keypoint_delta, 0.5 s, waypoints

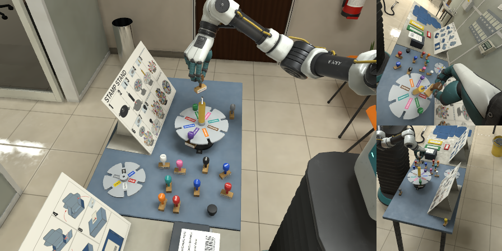R 35 574 811, -1 100 1, -56 0 -83, 15, tips 17 34 123, 23 64 125, 6 64 124, -10 43 56, -22 42 51. Base. Camera 888, -1 71 71, 100 1 0

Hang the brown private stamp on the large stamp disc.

R520527370485500490517499507t503528487i498483494m499486493r500499500l500500500 B500500500
